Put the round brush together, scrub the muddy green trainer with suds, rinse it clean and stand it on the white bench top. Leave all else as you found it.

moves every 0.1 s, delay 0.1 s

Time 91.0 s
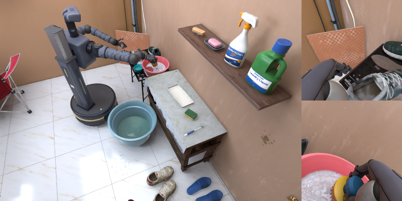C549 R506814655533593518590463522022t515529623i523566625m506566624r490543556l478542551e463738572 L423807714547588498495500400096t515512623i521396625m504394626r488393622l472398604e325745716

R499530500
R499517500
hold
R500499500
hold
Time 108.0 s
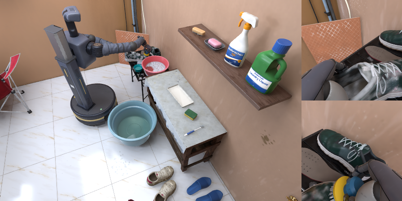C549 R486819714483598500586515549022t515529624i523565625m506566624r490543556l478542551e455743626 L434829714547588499497501400067t515492625i520410626m503410625r487411622l473413610e334766701

R468493501
R473495501t502523492i498486495
R492499500
R516505500
R531509500t502525491i498485495m500486494e496506507
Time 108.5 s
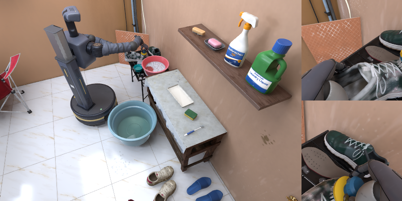C549 R478817714484599500586514549022t515529624i523565624m506566624r490543556l478542551e456742625 L434829714547588499497500400067t514492625i520410626m504410626r487411622l473413610e334766702

R526507499t503527490e497503506
R507502499m500485493
R483496500
R468493501
R474495501t502526491m500486494
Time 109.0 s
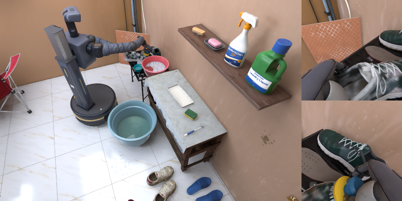C549 R481818714483599500586515549021t515529624i523565624m506566624r490543556l478542551e456741625 L434829714547588499497500400067t514492625i520410626m504410626r488411622l473413610e334766702

R492499500
R515505500t502524491
R530509500
R526507499t502524492i499486496m500487494
R507502500
